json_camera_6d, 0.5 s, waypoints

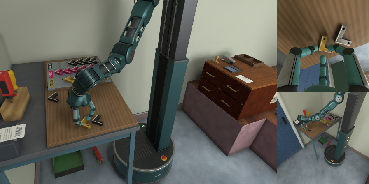R -253 120 827, -6 83 55, 80 37 -47, 32, tips 0 -24 152, 21 12 152, -21 12 152. Base. Camera 1487, 6 -83 -55
{"arm": {"position": [-0.253, 0.120, 0.827], "rotation": [0.590, -0.411, 0.695, 0.805, 0.367, -0.466], "gripper": 0.032, "thumb": [0.000, -0.024, 0.152], "index": [0.021, 0.012, 0.152], "middle": [-0.021, 0.012, 0.152]}, "base": [0.000, 0.000, 0.000]}

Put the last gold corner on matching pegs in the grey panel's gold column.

{"arm": {"position": [-0.255, 0.126, 0.831], "rotation": [0.577, -0.416, 0.703, 0.814, 0.362, -0.454], "gripper": 0.031, "thumb": [0.000, -0.023, 0.152], "index": [0.020, 0.012, 0.152], "middle": [-0.020, 0.012, 0.152]}, "base": [0.000, 0.000, 0.000]}
